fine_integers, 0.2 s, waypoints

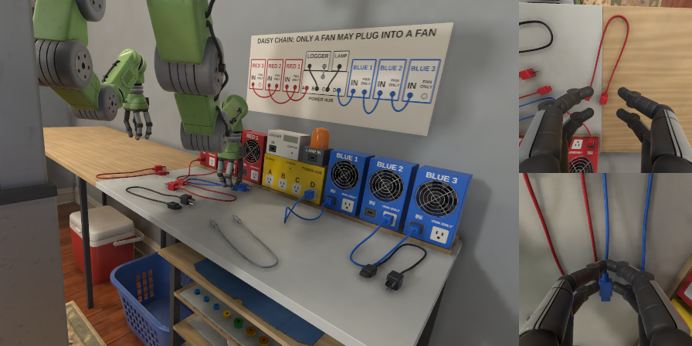R 504 89 35, 1 -2 -100, 96 27 1, 0, tips 18 -3 146, 18 6 148, -18 15 146, -18 -16 145. L 370 454 155, 8 0 -100, 0 100 0, 34, tips 18 25 147, 18 -25 147, -18 -25 147, -18 25 147. Base. Camera -188 -612 344, 74 62 -26, 65 -75 9
50431,8852,3547,18815,24922,-93,0,1827,-318,14645,1842,603,14759,-1842,1545,14576,-1842,-1578,14531,37002,45449,15519,-15,30568,62,3378,1843,2472,14651,1842,-2505,14670,-1842,-2545,14698,-1842,2533,14690,0,0,0

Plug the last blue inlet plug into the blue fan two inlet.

50431,8852,3747,18697,25008,-98,40,1830,2579,12673,1842,-3522,11532,-1842,-2378,12128,-1842,2307,12178,36997,45457,15541,-15,30563,80,3387,1843,2509,14711,1842,-2504,14698,-1842,-2592,14705,-1842,2556,14694,0,19,0
